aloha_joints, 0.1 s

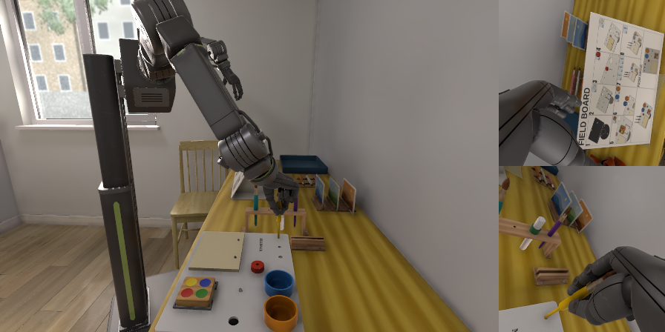R joints 14 101 -80 75 28 43 52, 284 -616 164, 12 6 -99, 94 32 13, 0, tips 12 34 104, 21 48 106, 5 41 104, -9 36 47, -19 35 43. L joints 133 37 -113 128 -84 68 -155, 403 101 440, 6 47 -88, -56 74 36, 81, tips 13 10 103, 18 -89 104, 3 -90 105, -11 -90 102, -24 -88 86. Torso joints 847. Base. Camera 20 -1077 406, 37 89 -25, 92 -38 0
[2.317, 0.646, -1.971, 2.231, -1.460, 1.187, -2.707, 1.00, 0.013, 0.010, 0.103, 0.018, -0.089, 0.104, 0.003, -0.090, 0.105, -0.011, -0.090, 0.102, -0.024, -0.088, 0.086, 0.241, 1.754, -1.391, 1.313, 0.493, 0.744, 0.911, 0.00, 0.012, 0.034, 0.104, 0.021, 0.048, 0.106, 0.005, 0.041, 0.104, -0.009, 0.036, 0.047, -0.019, 0.035, 0.043, 0.847, 0.000, 0.000, 0.000]

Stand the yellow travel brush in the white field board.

[2.316, 0.646, -1.971, 2.230, -1.460, 1.187, -2.707, 1.00, 0.013, 0.010, 0.103, 0.018, -0.089, 0.104, 0.003, -0.090, 0.105, -0.011, -0.090, 0.102, -0.024, -0.088, 0.086, 0.239, 1.722, -1.397, 1.283, 0.498, 0.746, 0.900, 0.00, 0.013, 0.044, 0.101, 0.019, 0.039, 0.103, 0.005, 0.038, 0.103, -0.009, 0.036, 0.047, -0.018, 0.035, 0.043, 0.847, 0.000, 0.000, 0.000]
